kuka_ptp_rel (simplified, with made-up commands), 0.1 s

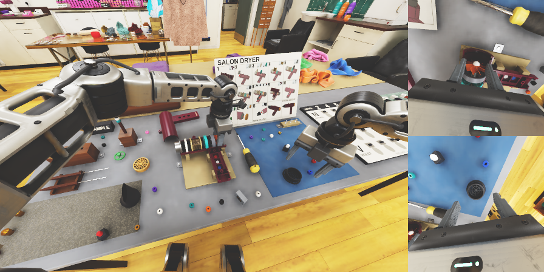R joints 90 74 -100 122 -95 82 93, 353 -305 82, 0 0 -100, -71 -70 0, 75. L joints 90 0 -105 65 -84 77 -11, 483 -44 56, 0 1 -100, -97 -24 0, 44. Torso joints 385. Base. Head 1 47. Camera 119 2 456, 68 2 -73, 2 -100 0

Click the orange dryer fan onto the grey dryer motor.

R: PTP_REL {A1 1.31, A2 -0.76, A3 -4.22, A4 -0.60, A5 -1.19, A6 -2.76, A7 0.41}
L: PTP_REL {A1 0.09, A2 0.04, A3 0.06, A4 0.06, A5 0.06, A6 0.08, A7 0.00}
L: GRIP(56.0)
SET_torso({t1 -1.0})
